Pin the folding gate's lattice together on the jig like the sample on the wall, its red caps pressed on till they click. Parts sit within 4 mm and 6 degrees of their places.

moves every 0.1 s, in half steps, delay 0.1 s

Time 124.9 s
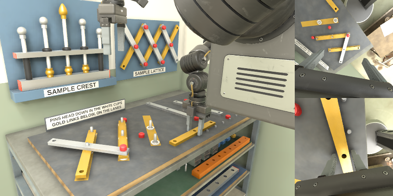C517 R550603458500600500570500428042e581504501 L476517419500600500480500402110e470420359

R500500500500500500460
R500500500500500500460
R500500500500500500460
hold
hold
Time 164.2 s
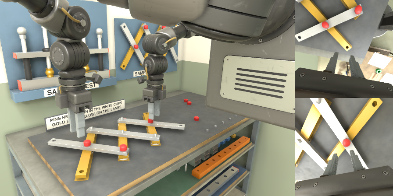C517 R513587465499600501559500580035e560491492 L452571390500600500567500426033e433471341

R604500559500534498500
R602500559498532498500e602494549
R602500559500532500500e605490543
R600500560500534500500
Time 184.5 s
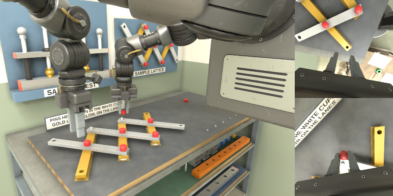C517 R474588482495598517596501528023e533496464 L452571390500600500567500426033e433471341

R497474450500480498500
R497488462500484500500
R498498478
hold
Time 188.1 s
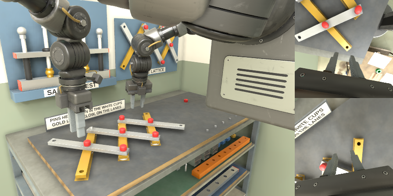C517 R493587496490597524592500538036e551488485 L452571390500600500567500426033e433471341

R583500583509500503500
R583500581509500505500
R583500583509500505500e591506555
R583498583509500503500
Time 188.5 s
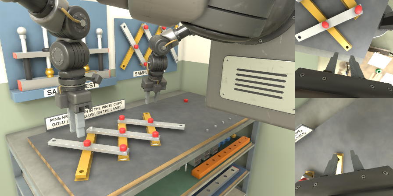C517 R510587513487595530592500538036e569487497 L452571390500600500567500426033e433471341

R583500583509500503500
R583500583509500505500
R581498581509500505500
R581498581509500503500e592510525 Le500500498
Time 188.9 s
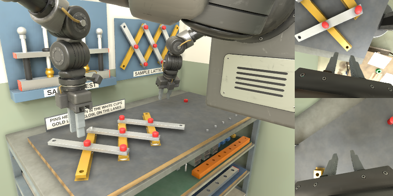C517 R527587531485592535592500538036e588487505 L452571390500600500567500426033e432471341

R583498581509500503500
R583500583509500505500
R581498583511500504500
R581500581509500505500e580516504 Le500502500
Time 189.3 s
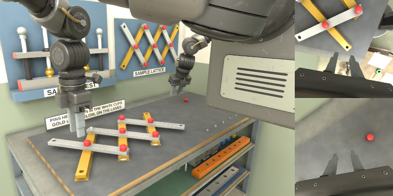C517 R544587548483590541592500539036e605489508 L452571390500600500567500426033e433471341

R573500572509500503500e571518502
R566502564507500503500e559512500
R549504548507500503500
R534506533
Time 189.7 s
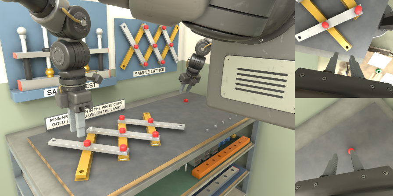C517 R557587561481587545592500539036e618492509 L452571390500600500567500426033e432471341

R515506516
hold
hold
hold
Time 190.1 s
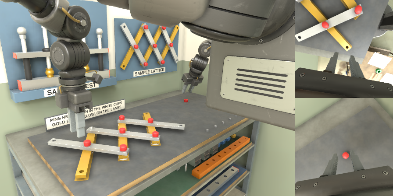C517 R559588564481587546592500539036e619493509 L452571390500600500567500426033e433471341

hold
R502526498
R502552498
R500562500
R498552500
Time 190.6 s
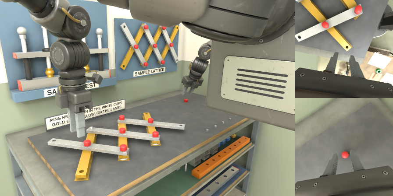C517 R559595563481587546592500538036e616498508 L452571390500600500567500426033e433471341

R500536500
R500520498
R500508498
hold
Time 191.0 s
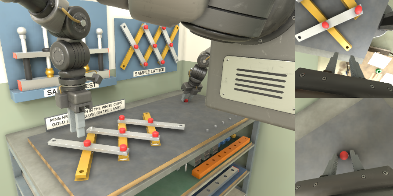C517 R559602563481587546592500539036e615501508 L452571390500600500567500426033e433471341

hold
R500500500500500500464
hold
hold
hold
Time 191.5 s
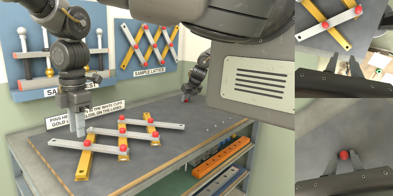C517 R559602563481587546592500539023e615501508 L452571390500600500567500426033e433471341

hold
hold
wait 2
R500474500
R497450496
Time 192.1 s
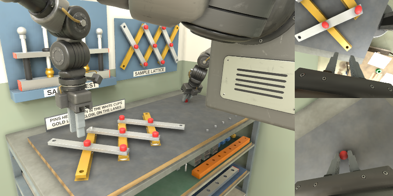C517 R559600563481587546592500539023e615501508 L452571390500600500567500426033e433471341

R480432479500498500500
R460432456500494500500e503454504
R436448436500488500500e482462503
R424472422500486500500e466478502
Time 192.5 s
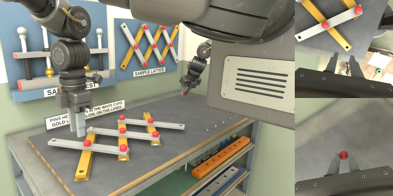C517 R552588555478586545590500543023e616492509 L452571390500600500567500426033e432471341

R416488415500484500500
R414496413500484500500
R416500413500486500500
R416500411500486500500
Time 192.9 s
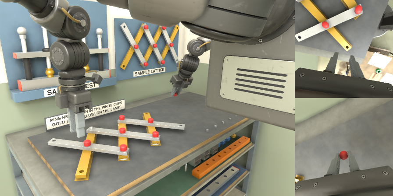C517 R535586538474586543585500552023e605492508 L452571390500600500567500426033e433471341

R416498411500484500500e428498492
R416498411500484498500e419496488
R416498413500484500500e420500481
R418498413498484500500e423504479
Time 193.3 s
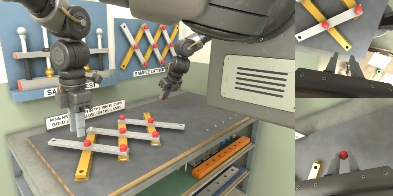C517 R517586519469586540579500561023e589492505 L452571390500600500567500426033e432471341

R418498413498484500500e420504473
R418496413500486500500e415504468
R416496413500486500500e415502464
R416496411500484500500
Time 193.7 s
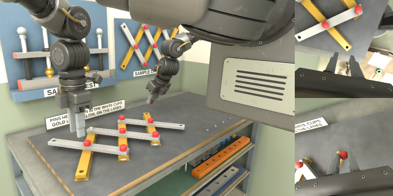C517 R500585501465587536572500569023e572492499 L452571390500600500567500426033e433471341

R418500411500484500500
R416498413500484500500
R416498413500484500500
R418496413500484502500
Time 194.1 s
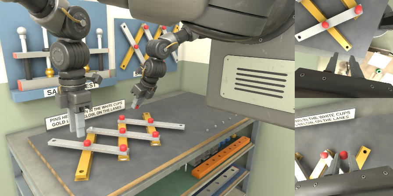C517 R483585483462587532564500577023e556494489 L452571390500600500567500426033e432471341

R418498411500484502500e426504434
R418498411500486500500
R418498413500486500500
R418498413500484500500
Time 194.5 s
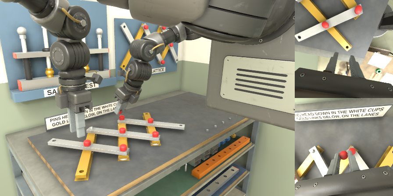C517 R466585464459587528555500583023e541495474 L452571390500600500567500426033e433471341

R425498422500486502500
R435498432500488502500
R452498447500490500500
R465498463
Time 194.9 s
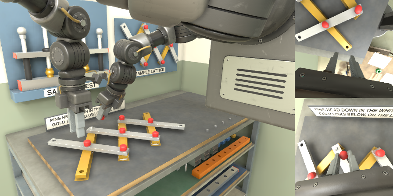C517 R453585450456587524547500588023e532497461 L452571390500600500567500426033e433471341

R482498481500496500500
R495500493
hold
hold
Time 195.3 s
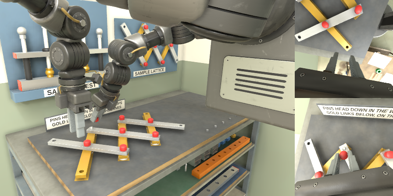C517 R450584447456587523546500589023e530498458 L452571390500600500567500426033e433471341

hold
R480510512
R463520521
R469526518
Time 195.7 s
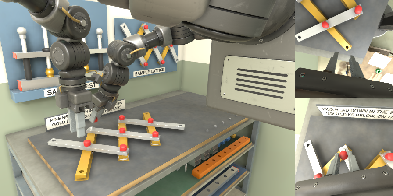C517 R447586450456587523546500589023e529500455 L452571390500600500567500426033e433471341

R487528506
R500526500
R502522500
R502522502
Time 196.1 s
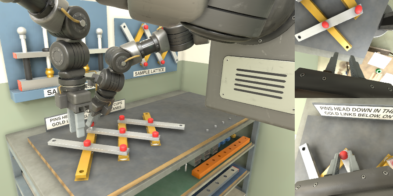C517 R445592450456587523546500589023e528504452 L452571390500600500567500426033e433471341

R500524500
R500526500
R502524500
R502526500
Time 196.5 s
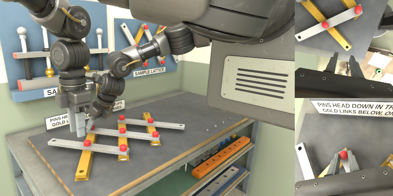C517 R445594450455586524546500589023e529507451 L452571390500600500567500426033e432471341

R502528500
R502528500497500496500
hold
R502528500
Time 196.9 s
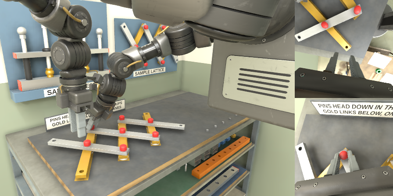C517 R445594450454585525546500589023e529507452 L453571390500600500567501426033e432471341

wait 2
R502516500
R502504500497500494510
R502502500
hold
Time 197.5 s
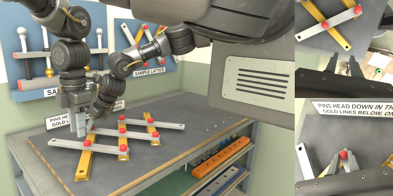C517 R445594450455586524546500589023e529506452 L452571390500600500567500426033e433472341

hold
R504496499
R512480500500500498500
R526462499497500496500
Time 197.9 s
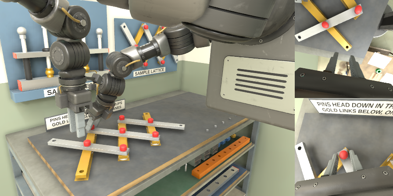C517 R446594450456586523546500589033e529505453 L452571390500600500567500426033e433471341

R559458498495500493500e522450557
R588464493494500489527
R612474493493500485500
R620480491491500483500
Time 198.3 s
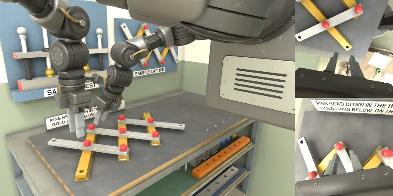C517 R459586449461589521546500589035e535496466 L452571390500600500567500426033e432471341

R622482491491500483500
R622482491491500483500
R624480491491500481500
R622478489491500481500e543474547
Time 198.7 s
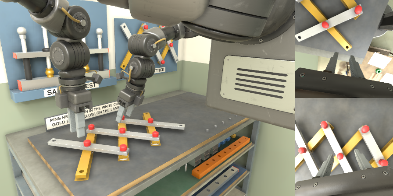C517 R484583448471594515546500589060e544492478 L452571390500600500567500426033e432471341

R622478489491500483500e542466541 Le500498500
R622480491491500483500e536452532
R624480491491500481500e538454530
R624478491491500481500e545464535
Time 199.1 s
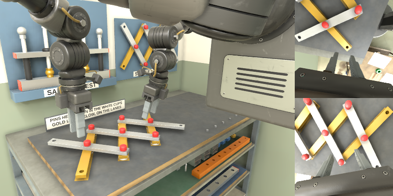C517 R508578446481598510546500589060e552483486 L452571390500600500567500426033e433471341

R626482490491500481500e547478535
R624486491491500481500e546486533
R614490490491500483500e539480524
R598492491493500485500e529470517
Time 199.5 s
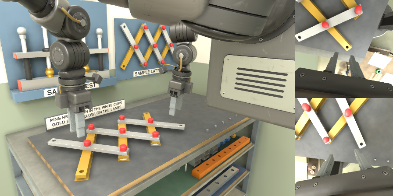C517 R533574445493600504546500589060e562479492 L452571390500600500567500426033e433471341

R574496493494500489500e519472507
R552498495496500490500e516490507
R528500497e507498503
hold
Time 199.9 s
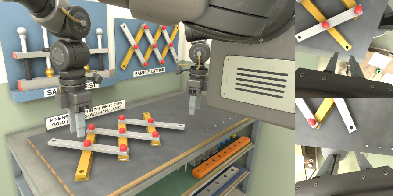C517 R547573443500600500546500589060e565476494 L452571390500600500567500426033e433471341

R502500502
hold
hold
hold
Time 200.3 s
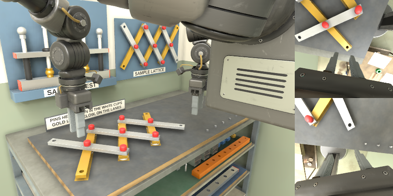C517 R548573444500600500546500589060e565476494 L452571390500600500567500426033e433471341

hold
hold
hold
hold
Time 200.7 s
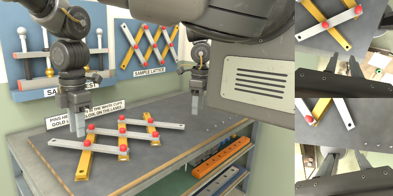C517 R548573444500600500546500589060e565476494 L452571390500600500567500426033e433471341

hold
hold
hold
hold
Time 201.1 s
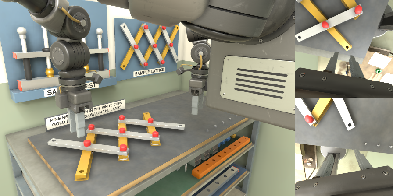C517 R548573444500600500546500589060e565476494 L452571390500600500567500426033e433471341

done
